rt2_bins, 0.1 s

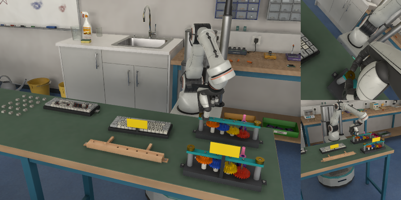R 475 129 943, 0 0 -100, -94 -33 0, 11, tips 24 42 155, 25 86 156, 9 64 89, -15 61 79, -31 59 72. Base. Camera 1560 249 1513, -86 -30 -41, -32 95 0

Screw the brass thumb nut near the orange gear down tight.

0 128 128 128 127 128 133 232 128 128 128 128 128 128 128 128 128 128 128 128 128 128 128 128 128 128
